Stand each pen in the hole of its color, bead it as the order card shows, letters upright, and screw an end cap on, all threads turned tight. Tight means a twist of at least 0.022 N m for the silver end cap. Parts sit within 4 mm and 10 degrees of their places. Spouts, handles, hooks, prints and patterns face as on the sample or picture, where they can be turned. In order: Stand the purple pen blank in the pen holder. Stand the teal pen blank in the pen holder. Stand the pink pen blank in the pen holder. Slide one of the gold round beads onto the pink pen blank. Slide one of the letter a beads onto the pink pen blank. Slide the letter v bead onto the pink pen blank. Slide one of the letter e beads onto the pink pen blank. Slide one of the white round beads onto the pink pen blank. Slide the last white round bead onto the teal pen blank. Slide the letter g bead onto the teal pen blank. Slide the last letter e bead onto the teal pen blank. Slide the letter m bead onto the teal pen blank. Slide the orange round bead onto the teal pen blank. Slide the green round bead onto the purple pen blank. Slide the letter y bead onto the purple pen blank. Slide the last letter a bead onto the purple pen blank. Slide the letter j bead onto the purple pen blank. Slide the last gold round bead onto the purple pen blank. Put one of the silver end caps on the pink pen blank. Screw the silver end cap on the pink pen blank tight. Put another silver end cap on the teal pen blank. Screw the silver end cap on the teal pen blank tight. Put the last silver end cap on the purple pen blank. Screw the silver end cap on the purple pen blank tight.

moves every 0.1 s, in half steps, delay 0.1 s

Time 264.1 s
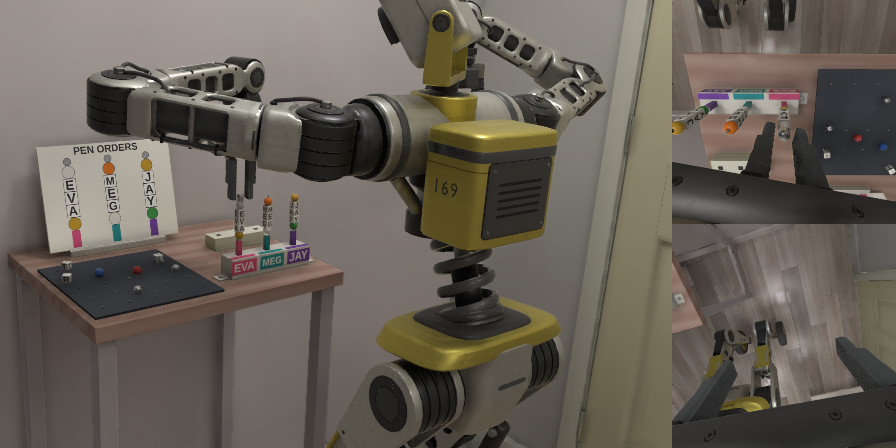C517 R560562636500600500579500561110e624540646 L461592589500600500416500446021e423543528

L500500500500394500500
L500500500500394500500
L500500500500394500500e502488499
L500500500500394500500
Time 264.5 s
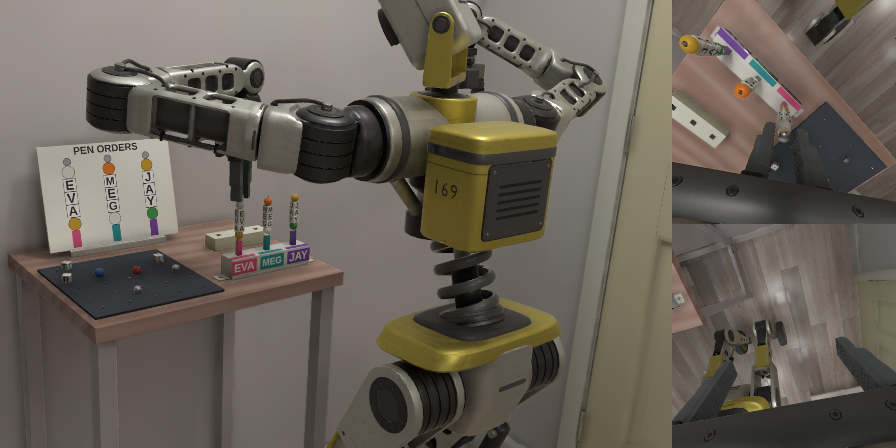C517 R560562636500600500579500561110e624540646 L461592589501600500478500403021e424542527

L500498500500394500500
L500500500500394500500
L500500500500392500500
L500500500500394500500e502488499
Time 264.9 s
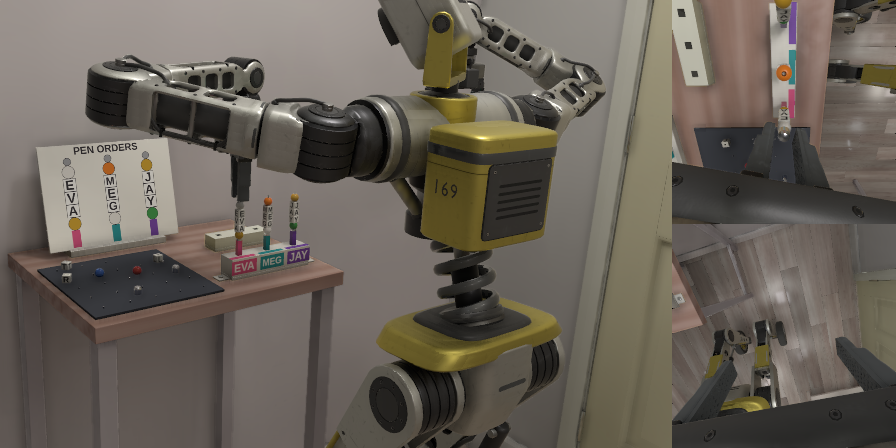C517 R560563636500600500579500561110e624540646 L461592589500600500553500415021e424540527

L500500500500394500500
L500500500500394500500
L500500500500394500500
L500500500500394500500e501488497
